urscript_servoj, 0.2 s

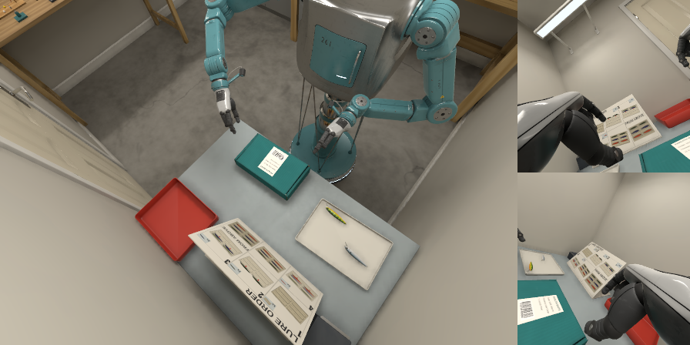R joints 65 57 -75 101 84 -23 6, 531 -158 218, 14 45 -88, 78 50 37, 37, tips 15 11 124, 15 82 125, 7 44 74. L joints -1 34 -48 128 114 56 -87, 419 137 182, 79 -15 -59, -61 -16 -77, 36, tips 15 -11 125, 15 -82 126, 6 -44 74. Torso joints 407. Base. Camera 847 320 1005, -25 -33 -91, -63 77 -11
servoj([1.1388, 0.9896, -1.3118, 1.7667, 1.4735, -0.4079, 0.1089]) # right
rq_move(157) # right
set_thumb([0.015, 0.011, 0.124]) # right
set_index([0.015, 0.082, 0.125]) # right
set_middle([0.007, 0.044, 0.074]) # right
servoj([-0.0180, 0.5994, -0.8359, 2.2266, 1.9980, 0.9749, -1.5172]) # left
rq_move(159) # left
set_thumb([0.015, -0.011, 0.125]) # left
set_index([0.015, -0.082, 0.126]) # left
set_middle([0.006, -0.044, 0.074]) # left
set_torso([0.407])
set_base([0.000, 0.000, 0.0000])

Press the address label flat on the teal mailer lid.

halt
